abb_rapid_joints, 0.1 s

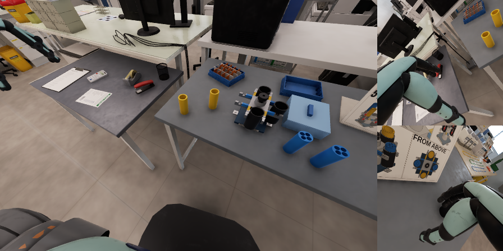R joints 124 117 -119 97 -141 91 -126, 416 -645 129, -1 0 -100, 26 -97 -1, 60, tips 13 3 105, 17 76 106, 3 76 106. L joints -26 95 91 120 150 -125 78, 319 387 324, 0 0 -100, -100 0 0, 81, tips 13 10 103, 18 -89 104, 3 -90 105. Torso joints 181. Base. Camera 176 22 439, 56 20 -80, 26 -96 -6
T_ROB_R: MoveAbsJ [124.0,116.8,-118.9,96.6,-141.1,91.2,-125.9], vmax, fine, tool0;
T_ROB_R: g_MoveTo 60.4;
T_ROB_R: Set_thumb [12.7,3.0,104.6];
T_ROB_R: Set_index [17.3,75.8,105.6];
T_ROB_R: Set_middle [3.0,76.2,105.7];
T_ROB_L: MoveAbsJ [-25.9,95.3,91.2,120.2,150.0,-125.2,78.4], vmax, fine, tool0;
T_ROB_L: g_MoveTo 80.6;
T_ROB_L: Set_thumb [12.7,10.3,103.3];
T_ROB_L: Set_index [17.8,-89.0,104.3];
T_ROB_L: Set_middle [3.4,-89.5,105.2];
Set_torso [181.3];
Set_base [0.0,0.0,0.0];

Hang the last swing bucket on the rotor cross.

T_ROB_R: MoveAbsJ [121.9,118.4,-118.7,89.2,-137.0,84.0,-130.7], vmax, fine, tool0;
T_ROB_R: g_MoveTo 60.9;
T_ROB_R: Set_thumb [12.9,2.6,104.6];
T_ROB_R: Set_index [17.3,76.0,105.5];
T_ROB_R: Set_middle [3.1,76.4,105.8];
Set_base [-0.1,0.2,0.0];
